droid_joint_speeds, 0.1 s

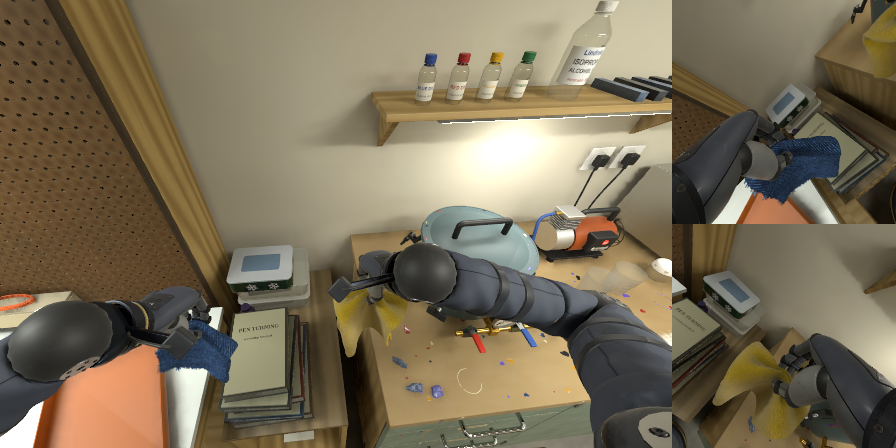R joints 42 46 -50 142 33 -104 67, 409 -160 1158, 0 0 -100, 100 0 0, 10, tips 19 38 123, 21 64 125, 4 62 125, -13 58 121, -28 61 109. L joints 36 52 -42 141 43 -88 46, 408 160 1159, 0 0 -100, -94 34 0, 0, tips 15 -45 122, 21 -60 125, 4 -58 125, -12 -55 121, -27 -56 110. Torso joints 900. Base. Head -14 42. Camera 129 -22 1618, 72 -18 -67, -24 -97 0

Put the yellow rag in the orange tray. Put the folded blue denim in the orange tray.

[-0.01, 0.01, 0.00, 0.08, -0.01, -0.05, 0.04, 1.00, 0.000, 0.000, 0.000, 0.000, 0.000, 0.000, 0.000, 0.000, 0.000, 0.000, 0.000, 0.000, 0.000, 0.000, 0.000, -0.02, 0.03, 0.01, 0.09, -0.02, -0.03, 0.04, 1.00, 0.000, 0.000, 0.000, 0.000, 0.000, 0.000, 0.000, 0.000, 0.000, 0.000, 0.000, 0.000, 0.000, 0.000, 0.000, 0.000, -0.003, 0.000, 0.30, 0.00, 0.00]
